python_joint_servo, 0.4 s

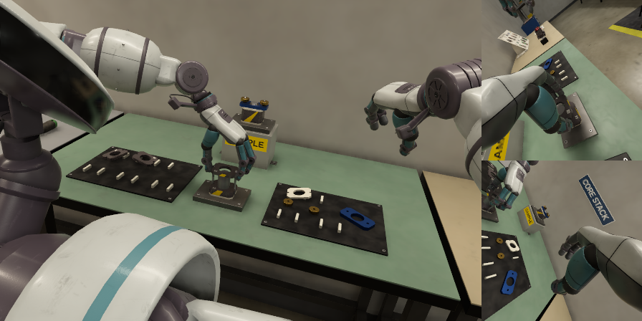R joints -14 96 74 116 88 -49 -14, 717 -421 1143, 55 -14 -82, 66 68 32, 68, tips 21 14 153, 34 102 155, 9 102 155. L joints 150 32 -112 98 130 -46 -35, 720 -43 954, -1 0 -100, -7 100 0, 63, tips 22 -15 153, 30 -99 155, 6 -99 155. Torso joints 287. Base. Camera -98 -341 1412, 86 27 -44, 34 -94 9
right.servo_j([-0.239, 1.675, 1.289, 2.024, 1.527, -0.861, -0.236])
right.gripper.move(0.068)
right.move_thumb(0.021, 0.014, 0.153)
right.move_index(0.034, 0.102, 0.155)
right.move_middle(0.009, 0.102, 0.155)
left.servo_j([2.612, 0.555, -1.960, 1.715, 2.268, -0.811, -0.614])
left.gripper.move(0.063)
left.move_thumb(0.022, -0.015, 0.153)
left.move_index(0.030, -0.099, 0.155)
left.move_middle(0.006, -0.099, 0.155)
torso.move(0.287)
base.move(0.000, 0.000, 0.000)

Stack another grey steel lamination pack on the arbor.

right.servo_j([-0.240, 1.676, 1.288, 2.022, 1.528, -0.860, -0.237])
right.gripper.move(0.069)
left.servo_j([2.594, 0.553, -1.971, 1.719, 2.254, -0.790, -0.617])
left.gripper.move(0.048)
left.move_thumb(0.022, -0.027, 0.152)
left.move_index(0.030, -0.092, 0.154)
left.move_middle(0.006, -0.094, 0.154)
